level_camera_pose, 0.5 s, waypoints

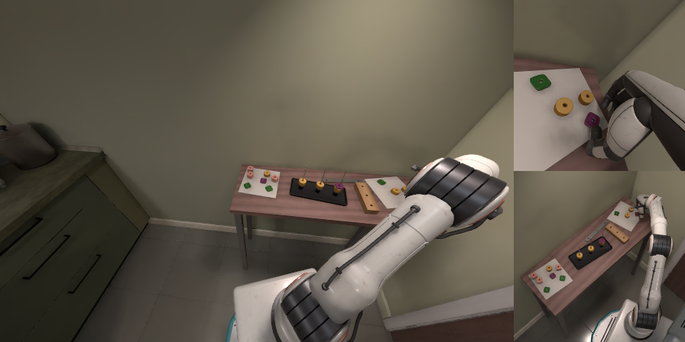R 755 649 506, -1 100 0, 72 0 69, 25, tips 23 34 154, 24 99 156, 8 62 105, -14 57 94, -30 56 85. Base. Camera 683, 0 69 73, 100 0 0
R689662377499600500572500569025t500500500i500500500m500500500r500500500l500500500 B500500500

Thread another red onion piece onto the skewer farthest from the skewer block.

R689669377500600500572500569025r500499500
